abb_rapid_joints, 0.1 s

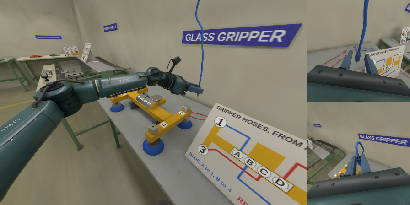R joints 154 8 -89 44 -98 88 37, 485 -110 774, 94 -7 -33, -7 -100 0, 15. L joints 95 16 -88 76 -43 28 -46, 553 -152 320, 17 -95 -28, -98 -17 0, 36. Torso joints 355. Base. Camera 119 7 506, 85 7 -52, 8 -100 0
T_ROB_R: MoveAbsJ [154.5,8.1,-88.7,43.6,-97.8,88.1,37.4], vmax, fine, tool0;
T_ROB_R: g_MoveTo 14.7;
T_ROB_L: MoveAbsJ [94.9,15.9,-88.4,76.0,-42.8,28.1,-45.7], vmax, fine, tool0;
T_ROB_L: g_MoveTo 36.4;
Set_torso [355.2];
Set_base [0.0,0.0,0.0];

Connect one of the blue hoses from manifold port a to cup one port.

T_ROB_R: MoveAbsJ [154.5,8.2,-88.7,43.7,-97.8,88.0,37.4], vmax, fine, tool0;
T_ROB_R: g_MoveTo 1.0;
T_ROB_L: MoveAbsJ [94.1,14.3,-88.0,74.5,-42.9,27.7,-46.2], vmax, fine, tool0;
T_ROB_L: g_MoveTo 0.4;
Set_base [0.0,0.1,0.0];
